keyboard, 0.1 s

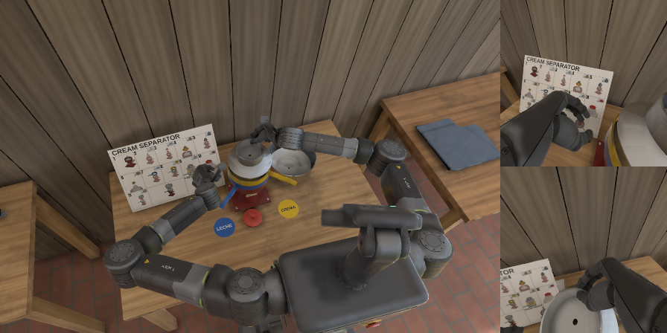R 24 967 738, -64 77 2, 17 12 98, 0, tips 14 40 124, 24 51 125, 6 52 125, -10 43 56, -22 42 51. L -120 1051 643, 38 77 51, 80 0 -60, 21, tips 15 -29 124, 24 -64 125, 6 -64 125, -10 -41 66, -21 -39 59. Base. Camera 2040, 1 84 54, 100 -1 0

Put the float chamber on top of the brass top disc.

R> f7
